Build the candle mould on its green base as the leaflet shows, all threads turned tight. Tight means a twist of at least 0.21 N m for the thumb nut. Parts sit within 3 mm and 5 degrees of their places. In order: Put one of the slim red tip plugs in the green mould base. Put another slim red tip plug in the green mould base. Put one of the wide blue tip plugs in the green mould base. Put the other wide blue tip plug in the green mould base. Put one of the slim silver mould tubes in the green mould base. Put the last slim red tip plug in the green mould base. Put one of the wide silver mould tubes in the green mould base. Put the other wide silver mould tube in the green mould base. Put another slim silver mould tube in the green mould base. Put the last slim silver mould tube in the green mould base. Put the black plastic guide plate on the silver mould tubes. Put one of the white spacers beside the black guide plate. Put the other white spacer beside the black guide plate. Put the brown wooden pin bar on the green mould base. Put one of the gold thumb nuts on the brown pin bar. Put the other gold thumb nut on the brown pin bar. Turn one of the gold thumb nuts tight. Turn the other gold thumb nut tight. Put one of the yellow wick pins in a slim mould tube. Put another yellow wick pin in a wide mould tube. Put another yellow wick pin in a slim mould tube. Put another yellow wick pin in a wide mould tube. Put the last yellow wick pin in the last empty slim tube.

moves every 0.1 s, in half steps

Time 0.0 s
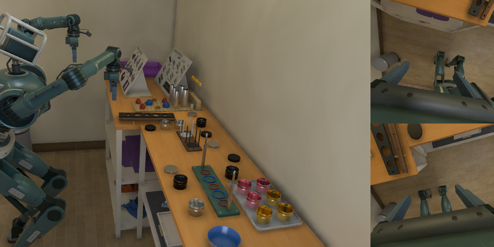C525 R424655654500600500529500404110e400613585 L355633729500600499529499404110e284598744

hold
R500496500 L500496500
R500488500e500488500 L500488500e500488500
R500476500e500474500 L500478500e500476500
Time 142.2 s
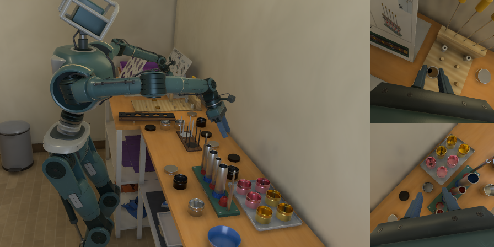C525 R562653566548587485470501405048e486591519 L498681786542587526552500415027e415611732

hold
L500494500
L500468500
L500438500
L499414498500502500500
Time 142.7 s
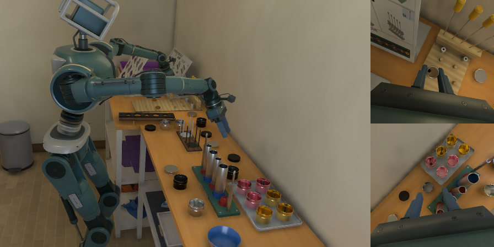C525 R562653566548587485470501405048e486591519 L498674786542587526552500415027e413610732

L502396499500504500500
L502390499500508500500
L502392499500512500500
L505392490500514500500
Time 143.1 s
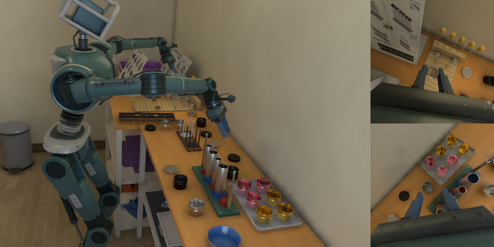C525 R562653566548587485469501405048e486591519 L498651786544587523547499412027e411609732

L513398475502514499500
L522424446502514499500
L532452418500516500500
L538476405500516500500
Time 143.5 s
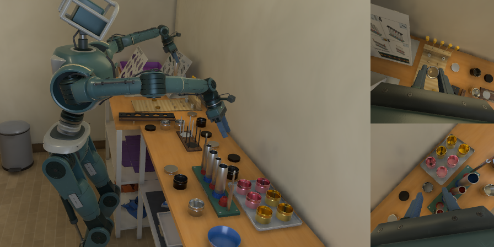C525 R562653566548587485469501405048e486591519 L503633774546587518536500407027e413607732

L540492398500514500500
L540500396500512500500
L540500398498512501500
L541498396498514501500e522486495
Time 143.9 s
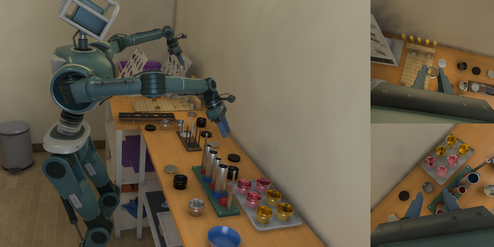C525 R562652566548587485469501405048e486591519 L512632752548587514527500404027e415606732

L541498396500514500500e525482494
L540496396499514498500e530480494
L540496396499514498500
L540498396500512500500
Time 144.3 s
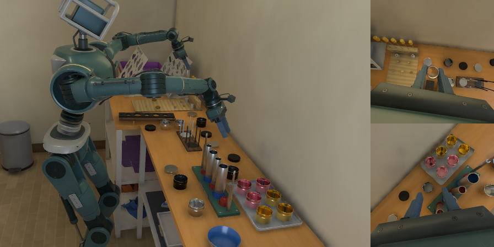C525 R562652566548587485470501405048e486591519 L521631729549586509517500401027e422602731

L540500396498512501500
L538496399498514501500
L538496399500514500500
L540498396500514500500e557474475
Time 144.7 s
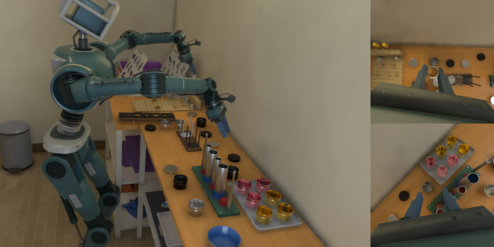C525 R562652566548587485469501405048e486591519 L530631706549587503507500400027e434598727

L540498396500512500500e558472470
L538496399499512498500e560474465
L538496399499514498500
L540496396499514498500
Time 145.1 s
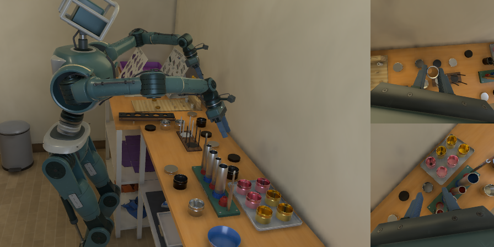C525 R562652566548587485469501405048e486591519 L539631683550587498497500400027e447593720

L540498396500512500500
L540498396500512500500
L540496398500514500500e560482440
L538496399500514500500e558484434
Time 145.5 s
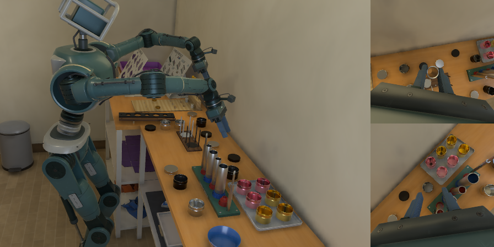C525 R562652566548587485469501405048e486591519 L549630659549587493487500401027e462589708

L538496399499512498500e555490431
L538498399499512498500e551492426
L540496398499514498500
L540496398500514500500
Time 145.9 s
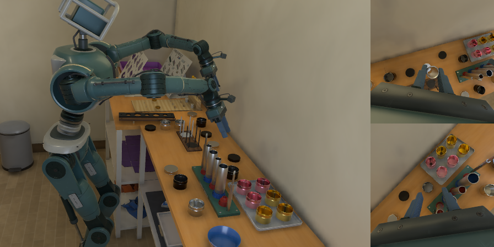C525 R562653566548587485469501405048e486591519 L558630636548587488477500403027e474588691

L538496399500512500500
L533498413499510498500
L526496432499508498500
L513498464
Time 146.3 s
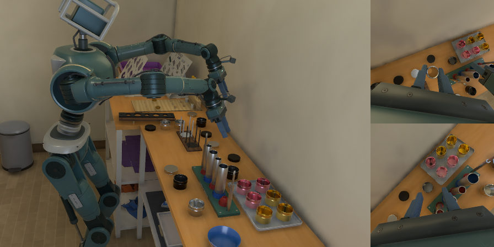C525 R562653566548587485469501405048e486591519 L565629617547587485470500405027e481590673

L504498488499502498500
hold
hold
B500499499
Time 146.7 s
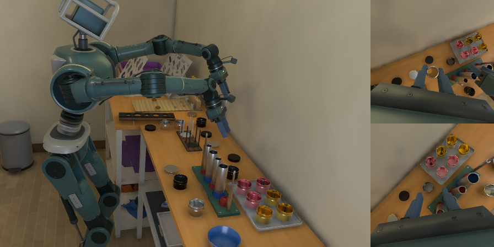C525 R562652566548587485470501405048e486591519 L566629616548586484469500405027e482590672

B501495490
B502490477
B502487471
B501489477
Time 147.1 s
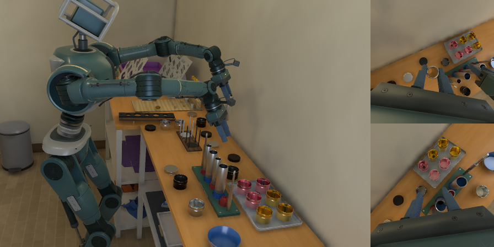C525 R561653553547587483464501407048e482591511 L567629602547586481463499407027e486590664

L499500503502500499500 B501494487
B501494485
B502489475
B503487472
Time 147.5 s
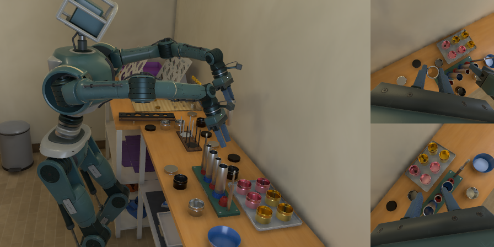C525 R558652541546587480459500409048e478591503 L568629590546586479458500409027e491590655

B502491481
B501495488
B502492482
L501498502498500501500 B504488472
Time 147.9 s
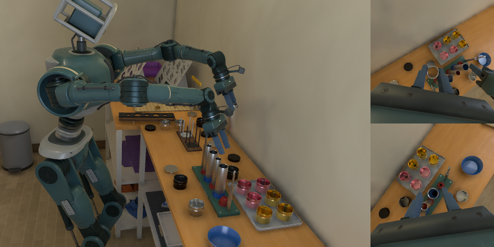C525 R556652528545587477454500411048e473591494 L568629577544586476453500412027e495590645

B504489474
B502493485
B502494487
B503491478
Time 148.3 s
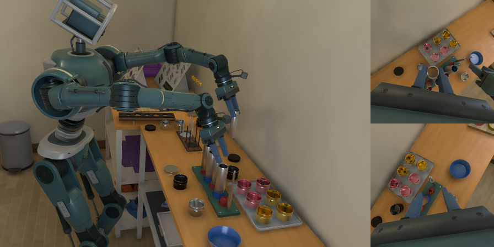C525 R553652514543587475448501414048e468591486 L568629562543587473447500415027e499590635

B504488471
B504490478
B503494488
B503493484
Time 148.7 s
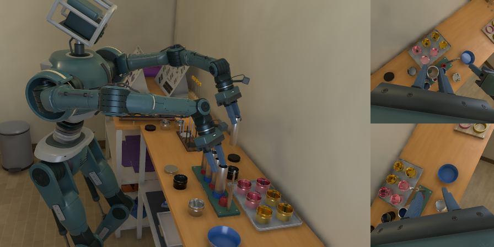C525 R548653499541587472443501418048e462591477 L567629545541587471442500419027e503590624

B505490474
B505489473
B503493483
B503495488
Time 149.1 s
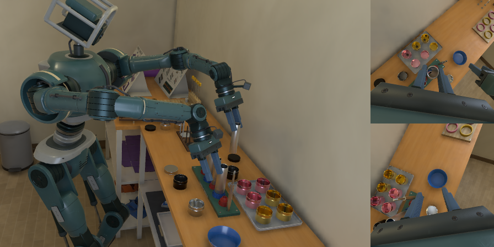C525 R543653484539587470437501422048e456591469 L565629529538587469436500423027e507590612

B505492480
B506489472
B505490476
B502495489
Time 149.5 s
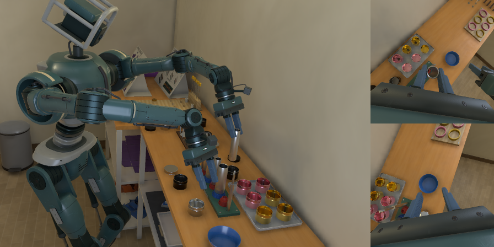C525 R538653470537587467432501427048e449591461 L562629513536587466431500427027e510590601

hold
hold
hold
hold
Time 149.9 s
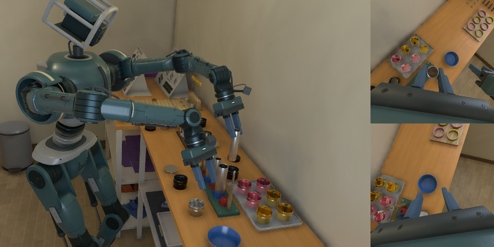C525 R538653471537587467432501427048e449591461 L562629514536587465431500427027e510590601

hold
hold
hold
hold
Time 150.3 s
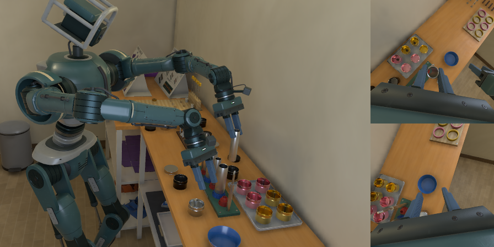C525 R538653471537587466432501427048e449591461 L562629514536587465431500428027e510590601

L500530500
L499562503
L499590503
L498602501e509542508
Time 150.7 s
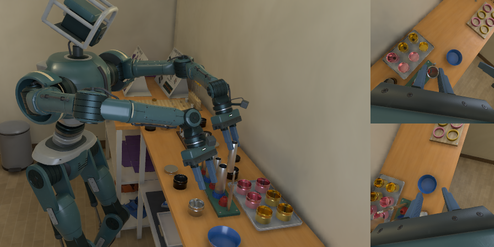C525 R538653471537587466432501427048e449591461 L562644514536587466431500427027e512596602

L498608501501500502500e506542500
L499604503
L499592503
L498572501
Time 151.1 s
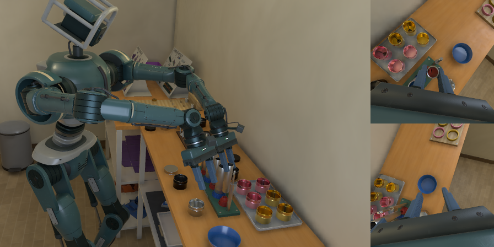C525 R538653471537587466432501427048e449591461 L562666515536587466431500427027e513606602

L498538501
hold
hold
hold
hold
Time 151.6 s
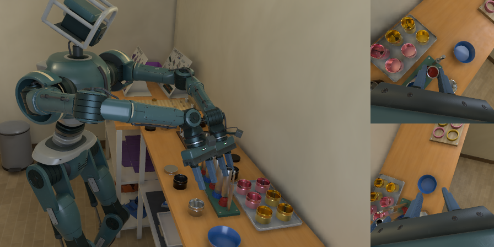C525 R538653471537587466432501427048e449591461 L562669515536587466431500427027e513608602

L502498499
hold
L500498500
hold
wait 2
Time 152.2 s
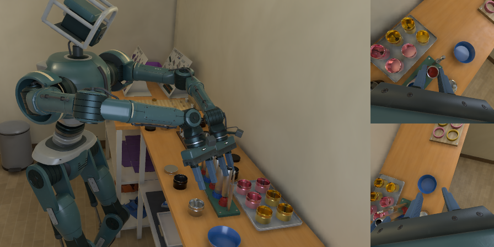C525 R538653471537587466432501427048e449591461 L562669515536587466431500427027e513608601

L504514505
L505526509498500501500
L504530507
L501526502
